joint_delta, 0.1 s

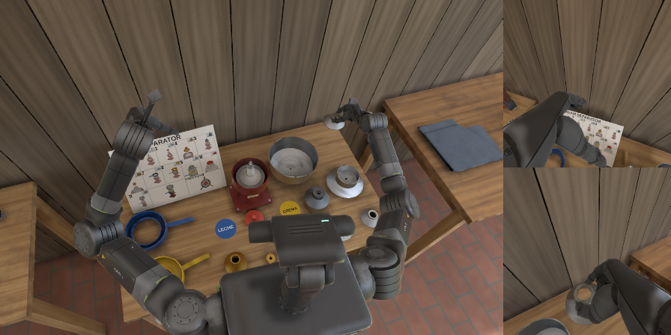R joints 49 43 -24 63 51 -51 50, 673 -433 1032, 41 49 -77, 77 -64 0, 23, tips 16 20 124, 15 70 125, 6 45 63, -10 43 56, -22 42 51. L joints 80 40 -31 107 50 -108 90, 521 231 1335, 41 -49 -77, -77 -64 0, 96, tips 15 12 123, 21 -106 124, 4 -106 125, -13 -107 122, -28 -104 102. Torso joints 377. Base. Camera -122 126 2040, 52 -13 -84, -23 -97 1

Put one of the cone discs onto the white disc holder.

R462503498606455469584485t501516497i501484496m500500500r500500500l500500500 L501500500500500500500500 B500500500
